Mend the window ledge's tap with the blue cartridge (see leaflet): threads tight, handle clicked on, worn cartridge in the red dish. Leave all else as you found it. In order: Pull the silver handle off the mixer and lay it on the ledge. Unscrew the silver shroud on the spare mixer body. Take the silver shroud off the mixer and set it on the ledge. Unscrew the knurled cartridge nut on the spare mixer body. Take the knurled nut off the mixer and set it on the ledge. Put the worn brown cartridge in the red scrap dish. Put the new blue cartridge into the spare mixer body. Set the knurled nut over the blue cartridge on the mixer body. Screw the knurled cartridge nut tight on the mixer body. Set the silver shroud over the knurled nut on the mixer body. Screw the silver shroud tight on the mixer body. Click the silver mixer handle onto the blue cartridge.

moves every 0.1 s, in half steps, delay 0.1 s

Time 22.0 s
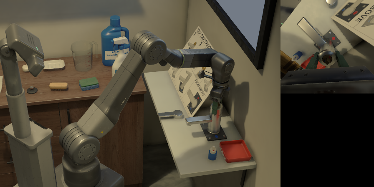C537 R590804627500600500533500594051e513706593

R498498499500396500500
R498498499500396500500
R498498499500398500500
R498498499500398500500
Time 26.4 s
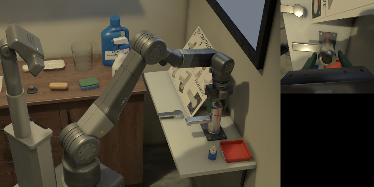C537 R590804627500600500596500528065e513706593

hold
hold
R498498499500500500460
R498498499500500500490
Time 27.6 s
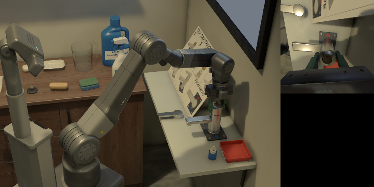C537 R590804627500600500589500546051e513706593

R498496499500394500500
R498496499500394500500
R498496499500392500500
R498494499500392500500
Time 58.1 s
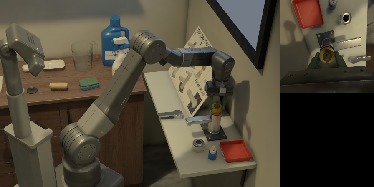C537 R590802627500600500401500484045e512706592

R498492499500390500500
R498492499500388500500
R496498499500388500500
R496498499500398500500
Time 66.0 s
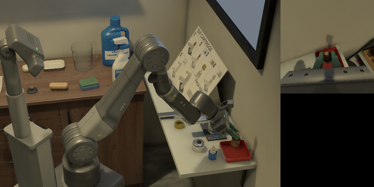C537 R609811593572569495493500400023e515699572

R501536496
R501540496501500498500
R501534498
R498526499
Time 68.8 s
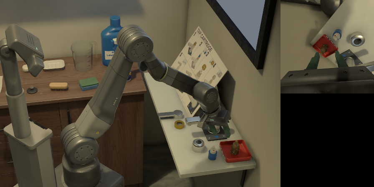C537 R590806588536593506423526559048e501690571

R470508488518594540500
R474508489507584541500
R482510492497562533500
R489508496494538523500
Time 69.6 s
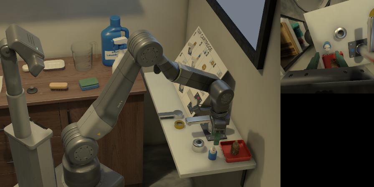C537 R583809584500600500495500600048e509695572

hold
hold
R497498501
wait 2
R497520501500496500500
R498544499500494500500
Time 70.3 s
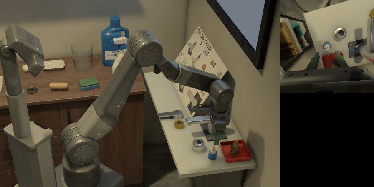C537 R583809585500600500495500600048e509695572

R498560499500494500500
R496560499500494500500
R496548499
R498532499
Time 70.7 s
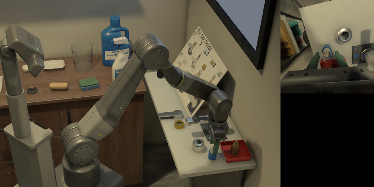C537 R583822585500600500490500600048e515700575

R498514499
hold
hold
R497498501500500500460
R497498501500500500460
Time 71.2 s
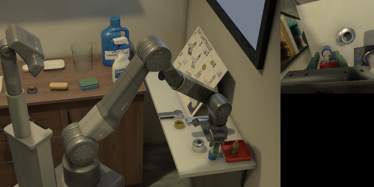C537 R583825585500600500490500600048e517702576

R498498499500500500460
R496498499500500500464
hold
hold
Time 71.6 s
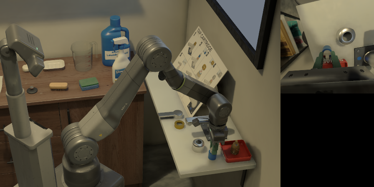C537 R583825585500600500490500600023e517702576

R498492499500498500500
R498470499500486500500
R498442499501468498500
R497410501501438498500
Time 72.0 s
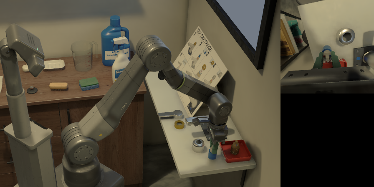C537 R583823585499600500486500599023e516701575

R498392506500408500500
R500396519499392502500
R502414532500386500500
R505434548500382500500
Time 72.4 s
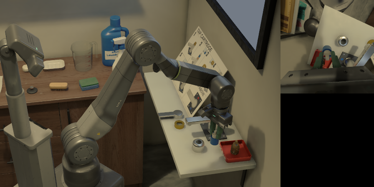C537 R584803587500600500432500573023e507694572

R507450560500382500500
R508464570500382500500
R508472575501384498500
R508476577501384498500
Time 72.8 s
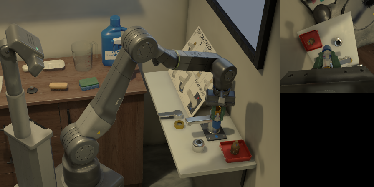C537 R586791599499600500400499494023e505693576

R508476577500382500500
R508476577500382500500
R510480575502386501500
R508490564502394501500
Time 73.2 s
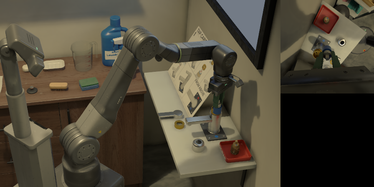C537 R588786616500600499440499420023e506697584

R504504550501404498500
R500518530501422498500
R499524515502444501500
R499518504502470501500
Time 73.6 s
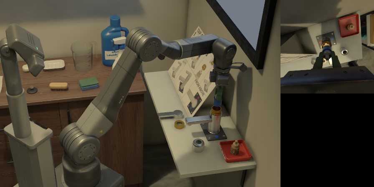C537 R590787627500600499507499400023e509701590

hold
hold
hold
R498506499
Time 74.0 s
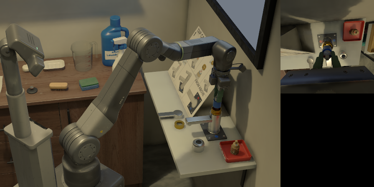C537 R590790627500600500520500402023e509702590

R498514499
R498518499
R496516499
R496510499
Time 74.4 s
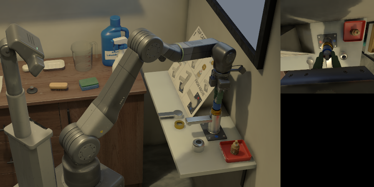C537 R590792627500600500520500402023e510703591

hold
R498498499
hold
R498500499
R498510499
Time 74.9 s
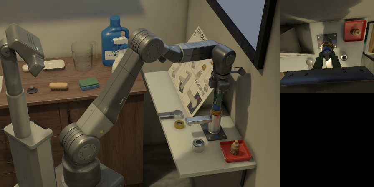C537 R590794627500600500520500402023e510703591

R498522499
R498526499
R498522499
R496516499
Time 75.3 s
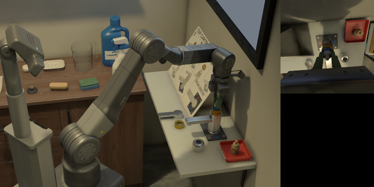C537 R590799627500600500520500402023e512705592

R496510499
hold
hold
R498502499500500500524
hold
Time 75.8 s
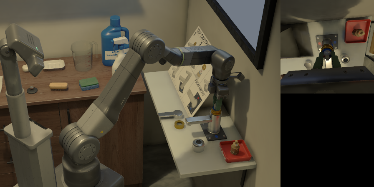C537 R590800627500600500520500402023e512705592

hold
hold
hold
hold
R498484499500504500500
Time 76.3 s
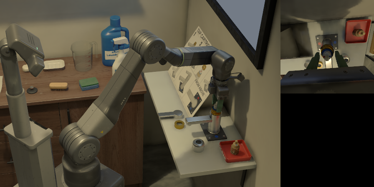C537 R590801627500600500520500402047e512705592

R498458499500514500500
R491436501500526500500
R480430504500536500500
R456450510500552500516
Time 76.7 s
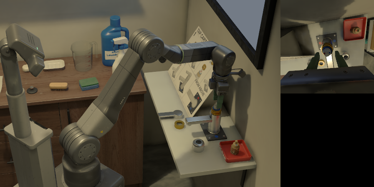C537 R589793627500600500509500400047e510703591

R426484517500570500500
R399512523500582500500
R386526524500590500500
R388542525500596500500
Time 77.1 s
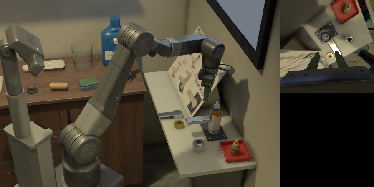C537 R575789631500600500462500408047e500696589

R397562522499596502500
R422582518499588502500
R454598510500572500500
R478594503500554500500
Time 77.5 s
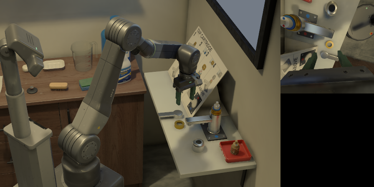C537 R554802636500600500412500453063e491692592

R492574499500536500500
R499544497500520500500
R499516497
hold
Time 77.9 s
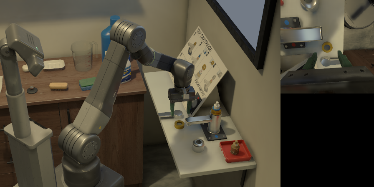C537 R552818637500600499402500480063e495697598

R498498499
hold
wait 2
R501498498
hold
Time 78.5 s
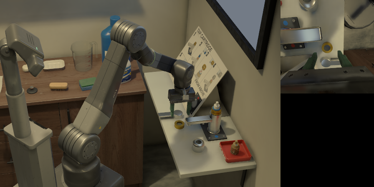C537 R552819636500600499402500481063e495698598

hold
hold
R499522497
R499544497
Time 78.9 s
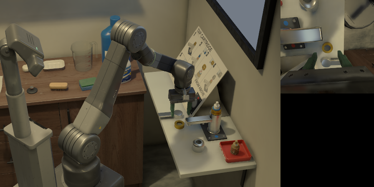C537 R552819636500600500402500481063e495698598

R499558497
R499560497
R499550497
R498534499
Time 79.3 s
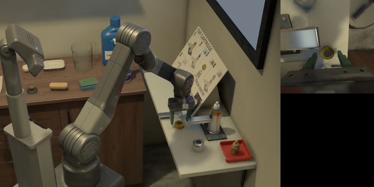C537 R552832636500600499402500481063e499703603

R498516499
hold
hold
R498498499502500501460
R498498499502500501460
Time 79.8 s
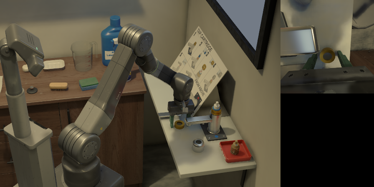C537 R552835636500600499402500481063e501705605

R499498497500500500460
hold
R498498499500500500460
R498498499500500500490
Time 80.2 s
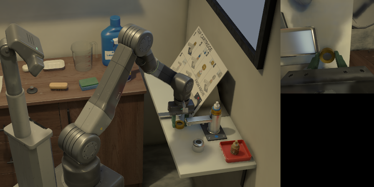C537 R552835636500600500402500481045e501705604

R498494499500500500490
R498470499500496500490
R500442500500490500500
R498410499500482500500
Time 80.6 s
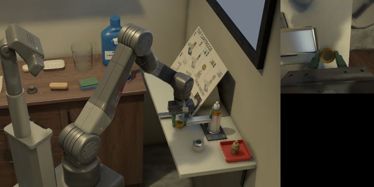C537 R552833636500600500402500480045e500704603

R501386498500474500500
R508374496500466500500
R523378493500458500500
R553396487500446500500
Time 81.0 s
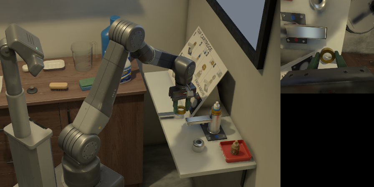C537 R553810636500600500408500462045e493694594

R583416480500436500500
R606440475500430500500
R613456471500428500500
R606470473501432498500
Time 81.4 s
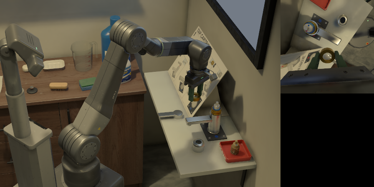C537 R569791632500600500434500425045e497694590

R590482478501440498500
R558506486501452498500
R528526493501466498500
R508522496501482498500
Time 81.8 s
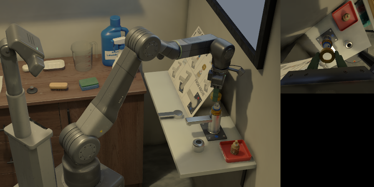C537 R589788628499600500472500404045e509701590

hold
hold
hold
hold
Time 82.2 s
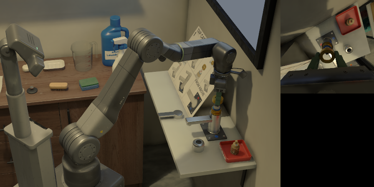C537 R590791627500600500480500402045e510703590

hold
hold
R496498501
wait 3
R498522499
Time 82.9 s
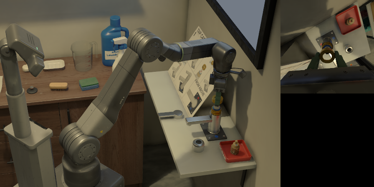C537 R590791627500600500480500402045e510703590

R498544499
R498546499
R498532499
R496524499
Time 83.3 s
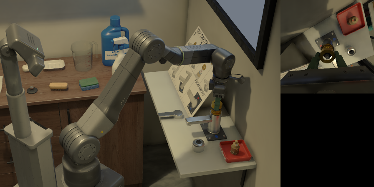C537 R590799627500600500480500402045e512705592

R498520499500508500500
R498512499500544500500
R496504499499586502500
R496504499499608502500
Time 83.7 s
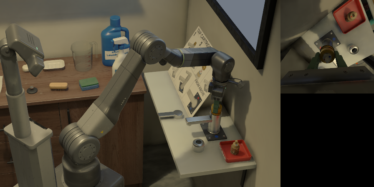C537 R590803627500600500459500409045e513706592

R496504501500612500500
R496504501500612500500
R497504501499612502500
R497504501500610500500
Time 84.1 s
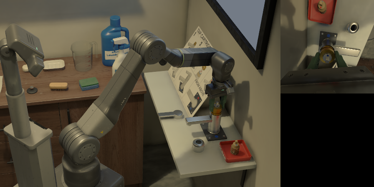C537 R590803627500600500405500468045e513706593

R497504501500610500500
R497504501500612500500
R497504501500612500500
R497504501500612500500
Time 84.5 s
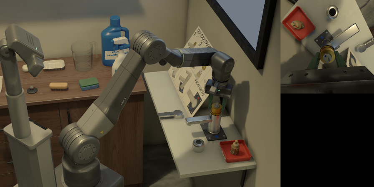C537 R590803627500600500412500547045e513706593

R498504499500612500500
R500504500500612500500
R500504500500612500500
R500504500500612500500
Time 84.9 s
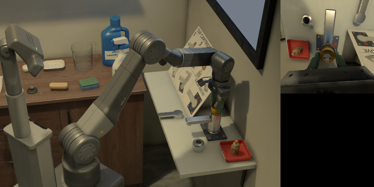C537 R590803627500600500474500597045e513706593

R500504500500612500500
R500504500500612500500
R498504499500612500500
R498504499500612500500
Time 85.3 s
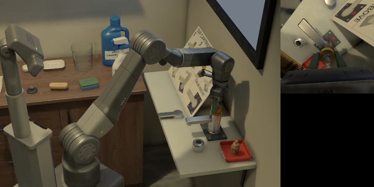C537 R590803627500600500553500585045e513706593

R499504497500612500500
R499504497500612500500
R499504497500612500500
R499504497500612500500
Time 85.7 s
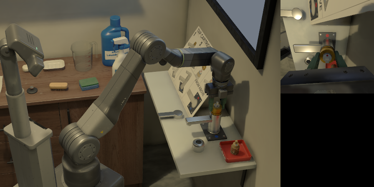C537 R590803628500600500598500519045e513706593

R499504497500604500500
R499504497500566500500
R497502497500526500500
hold
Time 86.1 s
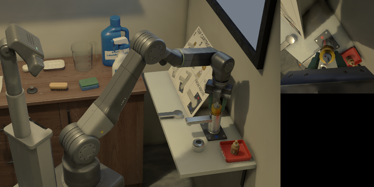C537 R590803628500600500592500461045e513706593

hold
R497504497500500500514
hold
hold
hold
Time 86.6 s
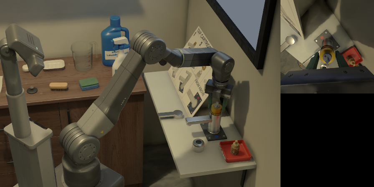C537 R590803627500600500592500460059e513706593

R498498499500494500500
R497496501500456500500
R497496501500414500500
R498498499500394500500
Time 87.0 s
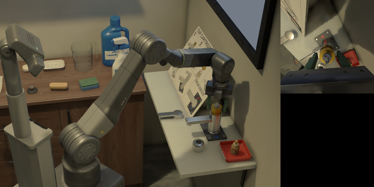C537 R590803627500600500598500481059e513706593

R498498499500390500500
R498498499500390500500
R496496499500390500500
R496496499500390500500
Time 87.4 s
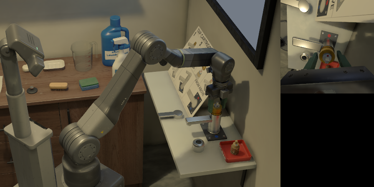C537 R590803627500600500581500559059e513706593

R498498499500390500500
R498498499500390500500
R498498499502390501500
R496498499502392501500
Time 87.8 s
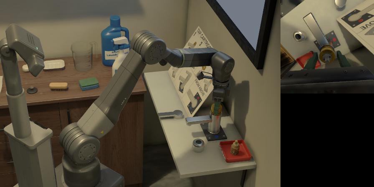C537 R590803627500600500512500599059e513706593

R498498499500392500500
R498498499501390498500
R497498501501390498500
R496496499500390500500
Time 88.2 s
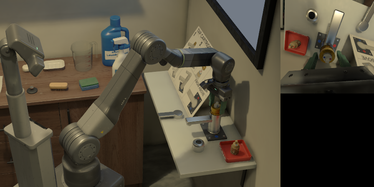C537 R590803627500600500437500577059e513706593

R496496499500390500500
R498498499500390500500
R498498499500390500500
R498498499501390498500
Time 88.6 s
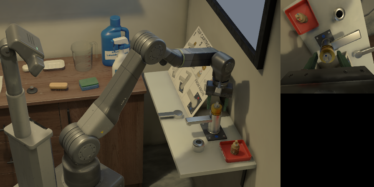C537 R590803627499600500400499507059e513706593

R498498499501390498500
R496496499500390500500
R496498501500392500500
R498498499501392498500
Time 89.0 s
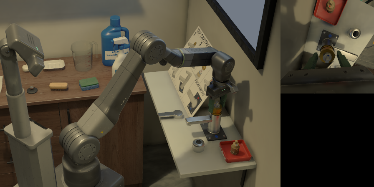C537 R590803627499600500427500432059e513706593

R498498499501398498460
R498496499500432500460
R498498499500470500460
R498498499500492500500
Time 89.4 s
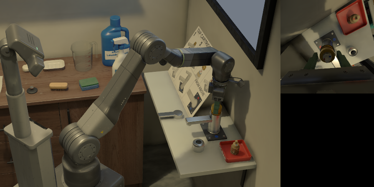C537 R590803627500600500479500402059e513706593

R496498499500498500460
R496498499500500500490
R496498499500500500490
R496498499500500500490
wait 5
R496498499500544500500
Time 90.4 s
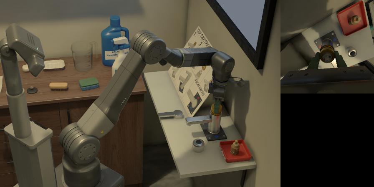C537 R590803627500600500480500402045e513706593

R496498499500590500500
R496498499500606500500
R496498499500608500500
R498498499500608500500
